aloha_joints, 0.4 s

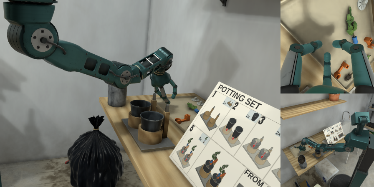R joints -1 59 49 28 -87 81, 746 32 937, 43 -20 -88, 3 -97 23, 30, tips 0 -23 152, 20 12 152, -20 12 152. Torso joints 624. Base. Camera -228 -717 1367, 68 66 -32, 71 -70 7
[-0.017, 1.025, 0.854, 0.486, -1.521, 1.420, 0.20, 0.000, -0.023, 0.152, 0.020, 0.012, 0.152, -0.020, 0.012, 0.152, 0.624, 0.000, 0.000, 0.000]

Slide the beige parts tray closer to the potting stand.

[-0.016, 1.015, 0.839, 0.487, -1.499, 1.407, 0.21, 0.000, -0.023, 0.152, 0.020, 0.012, 0.152, -0.021, 0.011, 0.152, 0.624, 0.000, 0.000, 0.000]
